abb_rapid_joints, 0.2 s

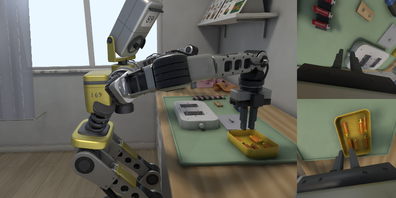R joints 124 57 -119 91 108 -90 -68, 463 -335 99, 0 0 -100, 99 13 0, 17. L joints 94 64 -76 107 112 -91 59, 410 228 106, 0 -36 -93, 22 -91 36, 21. Torso joints 232. Base. Camera 135 -999 383, 1 96 -27, 100 -2 -2
T_ROB_R: MoveAbsJ [124.3,56.7,-118.6,90.9,107.9,-90.5,-67.8], vmax, fine, tool0;
T_ROB_R: g_MoveTo 16.9;
T_ROB_L: MoveAbsJ [93.6,64.1,-76.1,106.9,111.8,-90.7,58.7], vmax, fine, tool0;
T_ROB_L: g_MoveTo 20.7;
Set_torso [231.9];
Set_base [0.0,0.0,0.0];

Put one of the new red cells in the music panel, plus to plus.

T_ROB_R: MoveAbsJ [130.2,59.3,-116.9,97.5,110.5,-96.1,-63.0], vmax, fine, tool0;
T_ROB_L: MoveAbsJ [96.1,62.4,-78.6,104.4,107.8,-95.0,81.4], vmax, fine, tool0;
Set_base [-0.2,0.0,0.0];
